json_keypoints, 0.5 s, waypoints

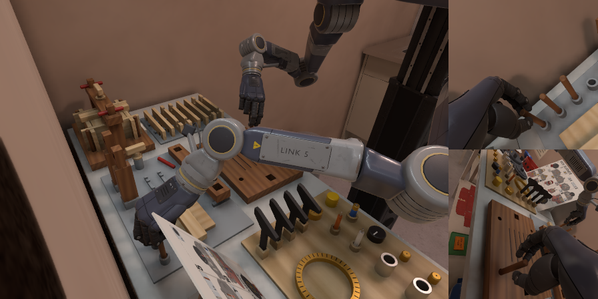R 341 -191 94, 17 10 -98, 28 95 15, 22, tips 15 28 124, 24 65 125, 6 65 125, -10 42 58, -22 41 53. L 700 139 98, 10 1 -100, -99 -6 -10, 7, tips 15 -36 125, 24 -58 126, 7 -58 126, -10 -40 66, -21 -39 60. Base. Camera 706 498 549, -29 -75 -59, -93 36 0
{"right": {"points": [320.4, -202.9, 211.5, 335.4, -210.7, 90.9, 347.0, -170.9, 97.0], "thumb": [14.7, 28.0, 124.0], "index": [24.1, 64.6, 125.1], "middle": [5.6, 65.4, 125.0], "ring": [-10.0, 41.8, 58.0], "little": [-22.0, 40.8, 52.9]}, "left": {"points": [688.5, 138.2, 217.9, 687.1, 138.1, 97.2, 713.8, 139.8, 99.8], "thumb": [15.2, -35.9, 124.7], "index": [23.8, -57.8, 125.5], "middle": [6.5, -57.8, 125.7], "ring": [-9.6, -40.2, 66.3], "little": [-21.2, -39.1, 59.8]}, "base": [0.0, 0.0, 0.000]}

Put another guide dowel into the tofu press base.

{"right": {"points": [320.3, -202.8, 211.7, 334.4, -214.1, 90.5, 347.9, -167.2, 97.8], "thumb": [14.7, 24.1, 123.9], "index": [24.0, 69.2, 125.0], "middle": [6.6, 69.4, 124.9], "ring": [-9.9, 41.2, 64.1], "little": [-21.7, 39.7, 58.1]}, "left": {"points": [688.6, 138.2, 223.9, 690.5, 138.3, 103.5, 710.4, 139.5, 105.5], "thumb": [16.2, -49.5, 120.0], "index": [22.5, -51.4, 123.6], "middle": [5.5, -51.2, 123.0], "ring": [-9.6, -40.2, 63.8], "little": [-20.7, -39.1, 56.7]}, "base": [-0.3, 0.1, 0.000]}
